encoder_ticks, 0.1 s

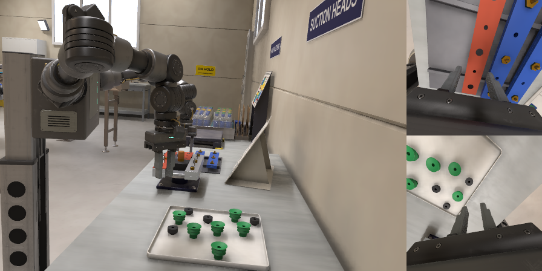R joints 137 66 -137 125 -78 13 20, 389 -450 167, 0 0 -100, -84 -55 0, 27. L joints 105 35 -121 100 -65 8 49, 531 291 70, 0 0 -100, 97 -25 0, 54. Torso joints 700. Base. Camera 328 -1397 450, 17 97 -18, 98 -16 7
3607,2796,492,3471,1163,2194,2276,27,3240,2448,668,3191,1303,2137,2609,54,700,0,0,2048

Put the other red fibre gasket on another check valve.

3607,2797,491,3471,1162,2193,2274,27,3243,2466,634,3153,1325,2145,2554,54,700,0,0,2048
